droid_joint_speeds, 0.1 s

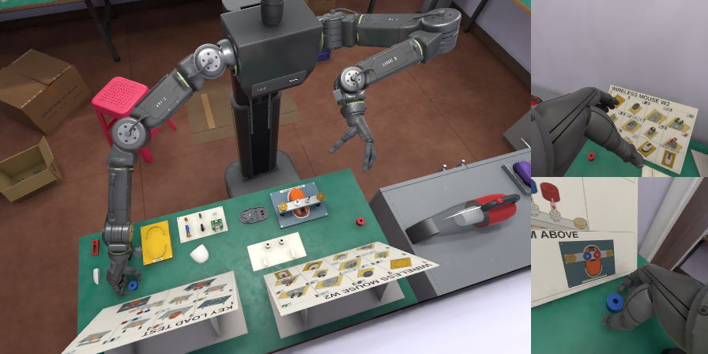R joints 45 69 -81 48 88 -12 53, 494 -665 13, 35 21 -91, 51 -86 0, 30, tips 13 10 104, 12 68 106, 6 36 62, -8 34 55, -18 33 50. L joints 115 40 -105 133 43 -73 154, 502 35 371, 42 -62 -66, -85 -53 -5, 81, tips 13 10 103, 18 -89 104, 3 -89 105, -11 -90 102, -24 -88 86. Torso joints 785. Base. Camera 823 -335 1028, -46 19 -87, 37 93 0

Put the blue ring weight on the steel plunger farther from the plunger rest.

[0.00, -0.01, 0.01, -0.02, 0.04, 0.00, -0.04, 0.63, 0.000, 0.000, 0.000, 0.000, 0.000, 0.000, 0.000, 0.000, 0.000, 0.000, 0.000, 0.000, 0.000, 0.000, 0.000, 0.00, -0.01, 0.00, -0.01, 0.00, 0.00, 0.00, 0.00, 0.000, 0.000, 0.000, 0.000, 0.000, 0.000, 0.000, 0.000, 0.000, 0.000, 0.000, 0.000, 0.000, 0.000, 0.000, 0.000, 0.000, 0.000, 0.00]
